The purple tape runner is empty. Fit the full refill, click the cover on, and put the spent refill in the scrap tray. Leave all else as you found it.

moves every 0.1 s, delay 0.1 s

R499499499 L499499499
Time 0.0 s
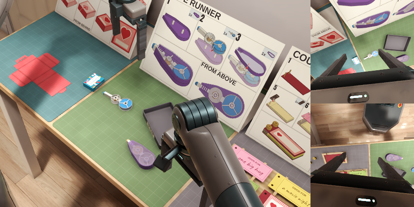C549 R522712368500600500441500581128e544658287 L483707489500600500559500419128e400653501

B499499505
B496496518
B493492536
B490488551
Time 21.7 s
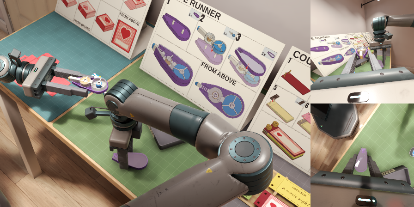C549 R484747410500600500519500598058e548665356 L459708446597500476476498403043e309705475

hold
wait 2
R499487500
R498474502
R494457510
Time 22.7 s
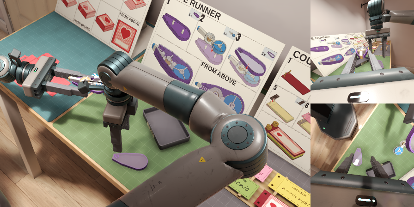C549 R480724419500600500521500598068e541651360 L458708446597500476476498403043e309705475

R483440528
R483440528501501500500e472469518
R482443530501502500500e469470520
R478456537e465477527
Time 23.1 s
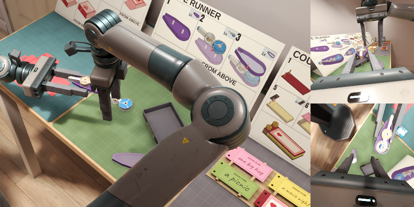C549 R474705428500600500522500598068e534643365 L459708446597500476476498403043e309705475

R475472542
R478491538500501500500
R485503527
R493507513
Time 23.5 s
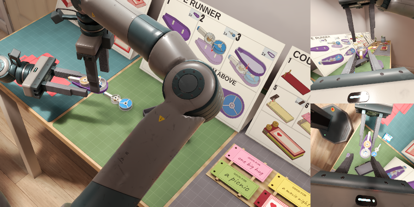C549 R466696442500600499524500597068e521637376 L458708446597500476476498403043e309705475

hold
hold
hold
hold
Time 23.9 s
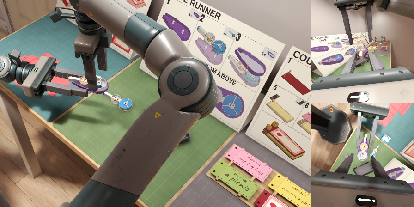C549 R465698444500600500524500597068e519638379 L459708446597500476476498403043e309705475

hold
hold
R500507499501501499500
R500514499
R500519499
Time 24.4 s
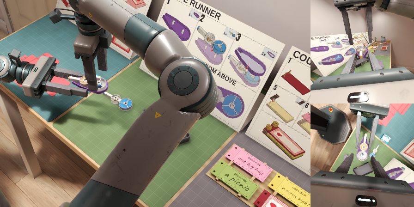C549 R465699444501600501525499597068e519638379 L458708446597500476476498403043e309705475

R500517499
R500512498
R500508498
hold
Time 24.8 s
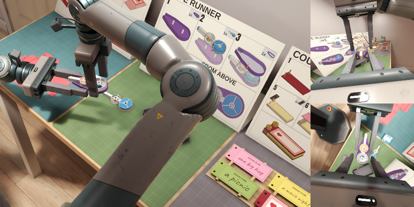C549 R465705444501600501525499597068e520641380 L458708446597500476476498403043e309705475

hold
hold
R500499499500500500478
hold
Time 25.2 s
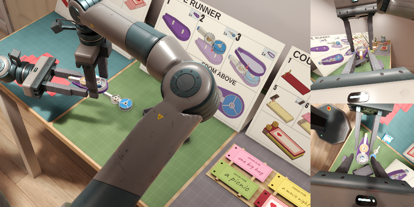C549 R465706444501600501525499597052e520641380 L458708446597500476476498403043e309705475

hold
hold
R500499498500500500494
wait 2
L501499498501500500523
hold
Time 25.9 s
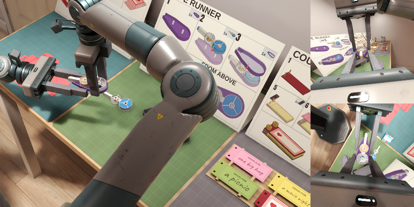C549 R465706444501600501525499597051e520641380 L458708446597500476476498403043e309705475

R501499499
hold
R502505498 L494498500
R504515495 L483499503
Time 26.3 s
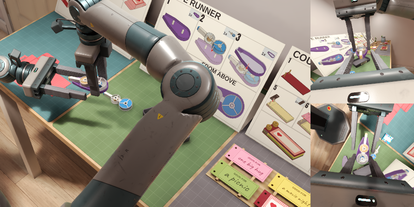C549 R465706444501600500525499597051e520641380 L459708446597500476476499403066e309705475

R506526493500499500500 L472499506
R507533491500498500500e513517498 L465499508
R508537491500498501500e514519498 L462499508
R510542490500498501500 L462499509501501504500
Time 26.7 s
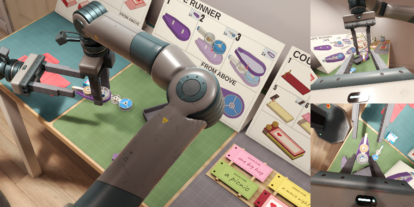C549 R467717442501600501523499597051e525647379 L447708449597500476476499403066e296710466

R512551488500498501500 L464500512503503511500e470482482
R513555488500497500500 L468500515506505521500e481471492
R511554489 L472502518509507529500e497471503
R507545492 L475503521511507534494e511476513
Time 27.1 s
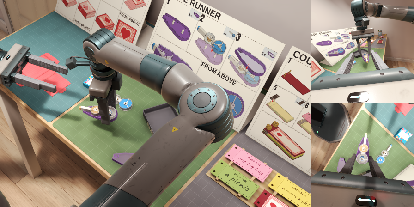C549 R471734439501600500520500598051e529655378 L436708453595517472472499404066e288705461

R503535496 L475503523513507536500
R501524498 L475502523514507536500
R500514499 L474501523515508536500
R500506499501500501513 L474500523516508536500
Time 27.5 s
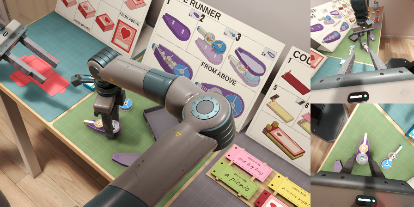C549 R472746438501600500520500598051e532663379 L426709461575558470464499407060e294697467

L473499523517508535500
Re501502499 L472498524518508535500e553469526
L472497524518509535500e553466522
R500498499 L473495524518508533500e549464517
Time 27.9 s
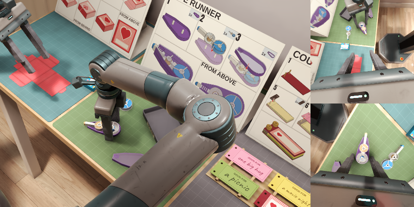C549 R472747438500600501520499598064e532664379 L416710470541589479455500411060e311689477

R500494499 L475494522518508530500e540461511
R501492498499500500500 L479494518516507525500e528461505
R500493498 L485495512512505518500e520469502
L491497507507503511500e513482501
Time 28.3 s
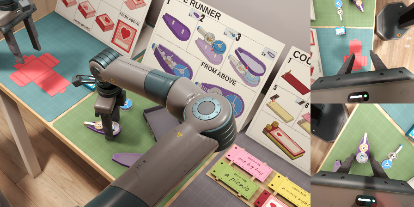C549 R472746438500600500520500598064e532663379 L408708478507600496447501415060e324676481

L496498503e507490500
Le505498501
hold
hold
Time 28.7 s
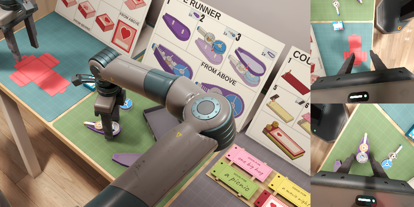C549 R472745438500600500520500598064e532663379 L406708480500600500446500416060e327671481

hold
R501499499501500500475 L510497501e510493501
L521494505e518483501
L537490510e529469500
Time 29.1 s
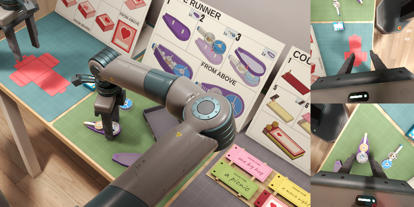C549 R472745438500600500520500598045e532662379 L408707480501600500445500416060e327670481

R500499499500500500500 L548487514e541462499
R500496499 L556485516501500500500e552468500
R500492499500500500496 L559484517e559477500
R500490499 L562485515e562484499
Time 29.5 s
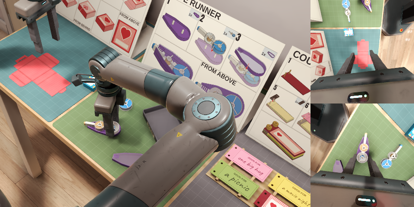C549 R472745438500600500520500598043e532662379 L425703485500600500445499416060e340659481

R501488499 L563485513
R504484498500501500500 L564488507
R512481497500503500500 L565491501
R529483496500508500500 L566496493
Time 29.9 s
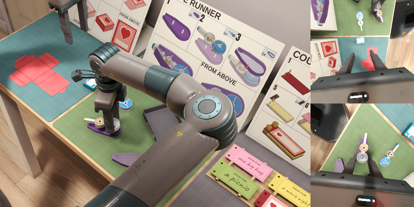C549 R473740438500600500521500598043e532660378 L447699490500600500446499416060e363653480

R546487494500513500500 L565500486e565497485
R558491493500516500500 L560511479e558502485
R562492492500517500500 L553521473e549508487
R563493492500518500500 L539535468e534517494
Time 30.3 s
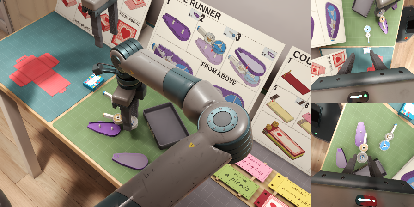C549 R489736436500600500536500593043e538658369 L469700486499600500445500416060e385652476

R562492493500518499500 L526544465e522524500
R562493493500518499500 L515551464e512527504
R562493494500518499500 L509553464e509526504
R562493493500518499500 L507553465
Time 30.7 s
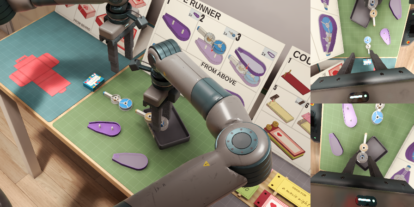C549 R512734434500600500555500583043e546659357 L479716474500600501446501416060e394659475

R562492493500517499500 L506550467
R562492493500517499500 L504542475
R562492493500517499500e506502486 L502532484
R556493494500516499500e504501490 L501518493
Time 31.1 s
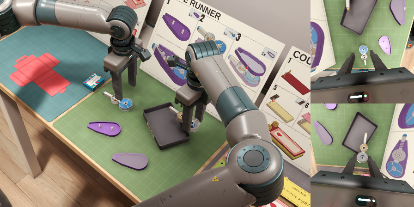C549 R535731432499600500572501569043e550661348 L482733463500600501445501416060e397667476

R548493495500514499500e502500494 L499508497
R534494496500510499500
R522496497500507499500
R510498498
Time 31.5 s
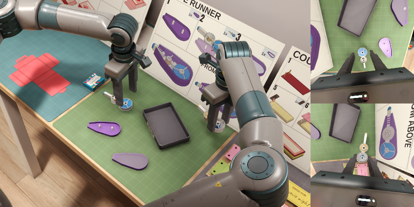C549 R551730430499600500582501557043e551661345 L482737462500600501445501416060e398670476

L499499500
hold
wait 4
R498498501 L497499500
R497498501
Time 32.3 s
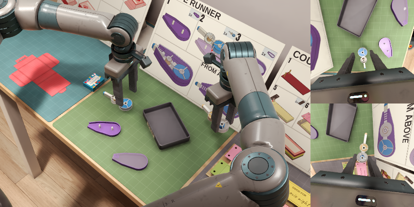C549 R553730430500600500583500555043e551661344 L482737462500600500445501416060e398670476

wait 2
L499499500
hold
L499500500
L498507500
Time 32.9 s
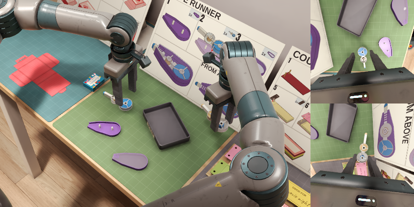C549 R553729430500600500583500555043e551661345 L481737462500600500445501416060e397670476

L497515500
L496520500
L497520500
L498515500
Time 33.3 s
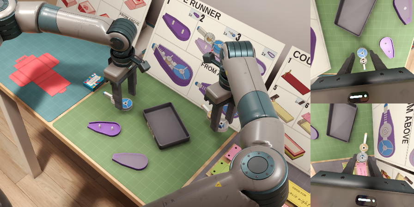C549 R553729430500600500583500555043e551661345 L481742462500600500445500416060e397673477

L499509500
L499504500500501500500
hold
hold
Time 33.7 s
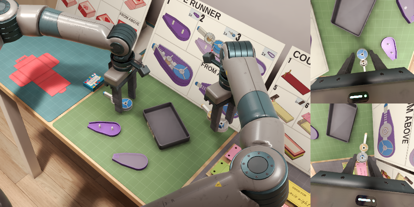C549 R553729430500600500583500555043e551661345 L481746463500600500445500417060e397675477

L499499500500500500479
hold
hold
hold
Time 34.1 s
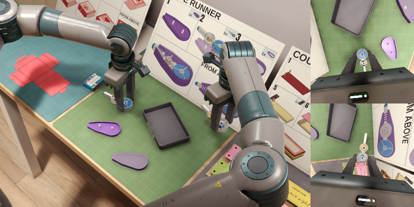C549 R553729430500600500583500555043e551661345 L481746463500600500445500417043e397676477

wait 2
L498489499
L497481496500499500500e501488498
L494478486500494500500e499485498
L489484473500488500500e497487499
L485490463500484500500e499491499
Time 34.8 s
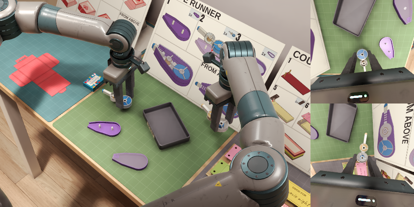C549 R553729430500600500583500555043e551661345 L480741461500600500447500415043e397672477

L483494457499482500500e499492499
L483496456499481500500
L484498459499482500500
L487501468499486500500
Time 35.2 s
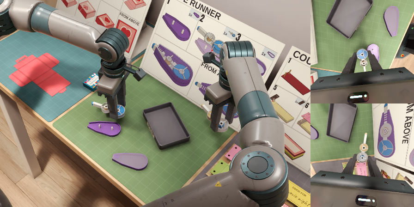C549 R553729430500600500583500555043e551661345 L475739447500600501466501406043e395668477

L491503478499491501500
L495503488
hold
hold
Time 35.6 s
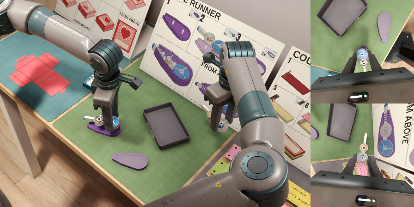C549 R553729430500600500583500555043e551661345 L472739438500600500479500402043e397667476

hold
L498499500
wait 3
L499500500500499499500
L499501500
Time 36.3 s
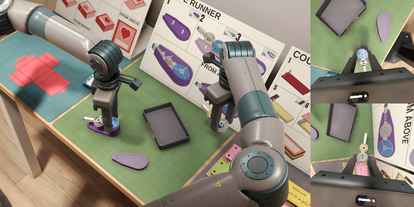C549 R553729430500600500583500555043e551661345 L472740438499600500479500402043e396667476

L499503499
L499504499
L499505500
L499505500
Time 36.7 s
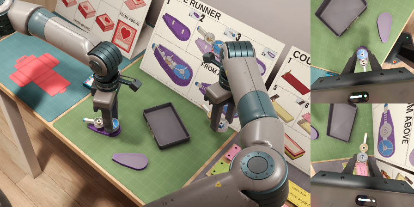C549 R553729430500600500583500555043e551661345 L472741438500600500480500402043e396669476

L499505500
L499505500
L499505499
L499505499
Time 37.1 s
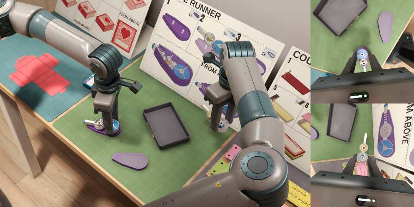C549 R553729430500600500583500555043e551661345 L472743438500600500480500402043e397670477

L499505500
L499503500
hold
hold
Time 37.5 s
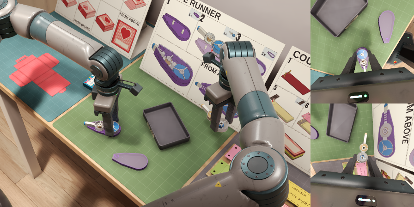C549 R553729430500600500583500555043e551661345 L472745438500600500480500402043e397671477

hold
L499499500501500499519
hold
hold
hold
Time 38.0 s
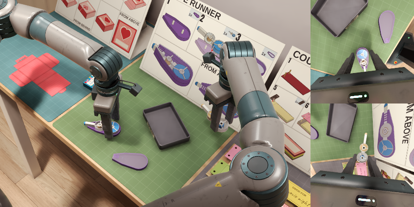C549 R553729430500600500583500555043e551661345 L472745438501600501480501402062e397671477

L499494498
L500483495
L506478482
L515481464500499500500e528487484
